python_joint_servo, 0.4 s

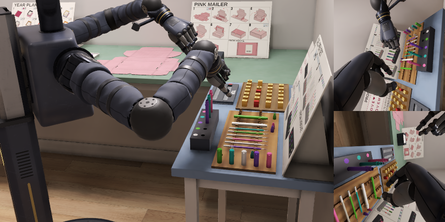R joints 56 82 -44 124 92 -51 -48, 498 -292 147, 59 -13 -80, 24 97 2, 6, tips 15 32 125, 16 62 126, 6 44 74, -10 40 66, -22 39 60. L joints 95 28 -74 109 83 -52 -11, 490 -79 227, 43 -22 -87, 3 97 -23, 9, tips 15 -30 124, 15 -63 125, 6 -44 74, -10 -40 66, -21 -39 60. Torso joints 563. Base. Camera -205 -1308 615, 40 83 -39, 89 -45 -5
right.servo_j([0.974, 1.439, -0.769, 2.160, 1.598, -0.893, -0.845])
right.gripper.move(0.006)
right.move_thumb(0.015, 0.032, 0.125)
right.move_index(0.016, 0.062, 0.126)
right.move_middle(0.006, 0.044, 0.074)
right.move_ring(-0.010, 0.040, 0.066)
right.move_little(-0.022, 0.039, 0.060)
left.servo_j([1.652, 0.482, -1.295, 1.904, 1.443, -0.905, -0.184])
left.gripper.move(0.009)
left.move_thumb(0.015, -0.030, 0.124)
left.move_index(0.015, -0.063, 0.125)
left.move_middle(0.006, -0.044, 0.074)
left.move_ring(-0.010, -0.040, 0.066)
left.move_little(-0.021, -0.039, 0.060)
torso.move(0.563)
base.move(0.000, 0.000, 0.000)

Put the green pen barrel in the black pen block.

right.servo_j([1.094, 1.150, -0.800, 1.861, 1.560, -1.193, -0.710])
right.move_index(0.016, 0.062, 0.125)
left.servo_j([1.651, 0.482, -1.294, 1.903, 1.445, -0.904, -0.186])
left.move_thumb(0.015, -0.029, 0.124)
left.move_index(0.015, -0.064, 0.125)
left.move_ring(-0.010, -0.040, 0.065)
left.move_little(-0.021, -0.039, 0.059)
